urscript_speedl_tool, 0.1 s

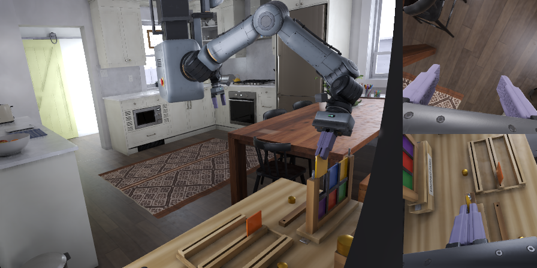R 318 277 714, -48 78 -41, -65 0 76, 3. L 105 301 1831, 12 99 -6, -58 2 -81, 94. Base. Camera 520, -2 26 96, 100 8 0

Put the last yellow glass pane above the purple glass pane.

speedl(in_tool([-0.070, 0.000, 0.089, 0.00, 0.00, 0.00]), a=5) # right
rq_move(255) # right
speedl(in_tool([0.000, 0.000, 0.000, 0.00, 0.00, 0.00]), a=5) # left
rq_move(0) # left
set_base([0.000, 0.000, 0.00])
